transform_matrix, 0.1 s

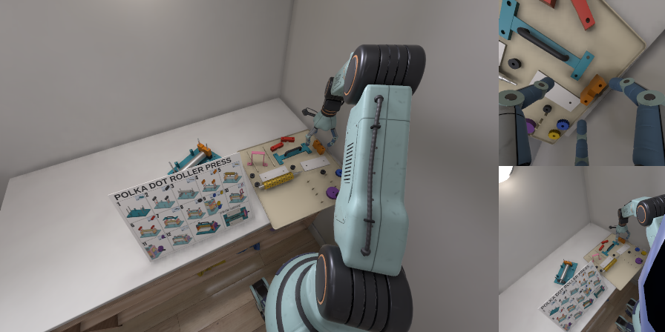R 451 -369 90, -1 0 -100, 3 -100 0, 93, tips 0 -55 146, 47 27 146, -47 27 146. Base. Head -26 54. Camera 37 178 732, 52 -25 -81, -44 -90 0
matrix: 0.999 0.032 -0.009 0.451 0.032 -0.999 -0.001 -0.369 -0.009 0.001 -1.000 0.090; gripper: 0.093; thumb: 0.000 -0.055 0.146; index: 0.047 0.027 0.146; middle: -0.047 0.027 0.146
base: 0.000 0.000 0.000
head: -0.452 0.948

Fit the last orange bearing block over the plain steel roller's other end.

matrix: 0.998 -0.064 -0.009 0.449 -0.064 -0.998 0.000 -0.376 -0.009 0.001 -1.000 0.081; thumb: 0.000 -0.054 0.146; index: 0.048 0.027 0.146
